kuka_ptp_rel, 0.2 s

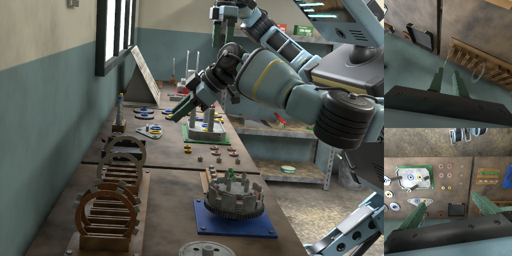R joints 169 49 -97 93 -58 115 -131, 458 -295 362, 0 0 -100, 0 100 0, 110. L joints 124 17 -75 87 64 -70 62, 659 -25 194, 56 -39 -73, 24 92 -30, 24. Torso joints 288. Base. Camera 946 1064 434, -28 -93 -24, -96 27 8

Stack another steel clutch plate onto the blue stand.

L: PTP_REL {A1 0.70, A2 -6.87, A3 -5.04, A4 -7.20, A5 -6.26, A6 -0.07, A7 -0.54}
